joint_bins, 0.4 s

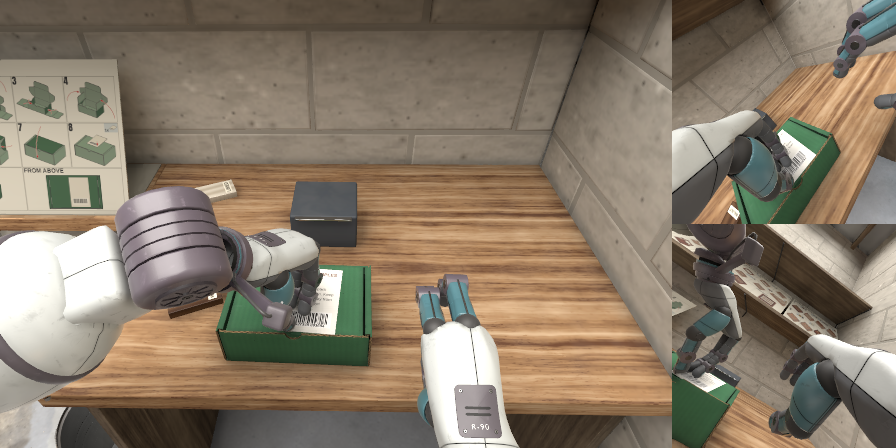R joints -7 40 -18 126 -60 -22 88, 551 -194 960, 80 18 -57, 55 13 82, 56, tips 21 20 153, 30 96 154, 6 97 154. L joints 39 27 -52 118 12 -84 47, 577 -13 911, 5 -1 -100, -97 22 -5, 9, tips 21 -43 153, 30 -72 154, 6 -73 154. Torso joints 555. Base. Camera 236 -166 1379, 73 20 -65, 25 -97 -1

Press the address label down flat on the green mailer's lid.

128 128 128 129 128 128 128 121 128 128 128 128 128 128 128 128 128 134 131 136 140 139 114 125 26 128 128 128 128 126 128 128 126 128 128 128 128 128
